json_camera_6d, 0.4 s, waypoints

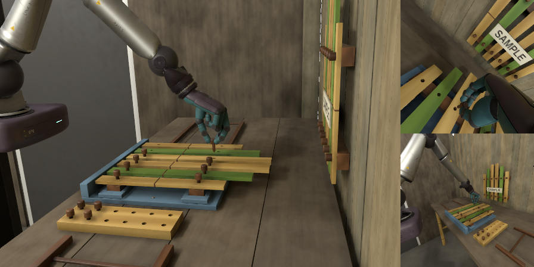R 33 12 974, 5 97 25, 99 -2 -12, 7, tips 15 35 124, 24 57 125, 6 57 125, -10 42 56, -22 41 52. Base. Camera 362, -5 -96 -26
{"arm": {"position": [0.033, 0.012, 0.974], "rotation": [0.108, -0.259, 0.960, 0.993, -0.024, -0.118], "gripper": 0.007, "thumb": [0.015, 0.035, 0.124], "index": [0.024, 0.057, 0.125], "middle": [0.006, 0.057, 0.125], "ring": [-0.010, 0.042, 0.056], "little": [-0.022, 0.041, 0.052]}, "base": [0.000, 0.000, 0.000]}

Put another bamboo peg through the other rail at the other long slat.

{"arm": {"position": [0.034, 0.023, 0.975], "rotation": [0.108, -0.244, 0.964, 0.994, -0.001, -0.112], "gripper": 0.000, "thumb": [0.016, 0.046, 0.120], "index": [0.023, 0.051, 0.123], "middle": [0.005, 0.051, 0.122], "ring": [-0.011, 0.042, 0.056], "little": [-0.021, 0.041, 0.052]}, "base": [0.000, 0.000, 0.000]}
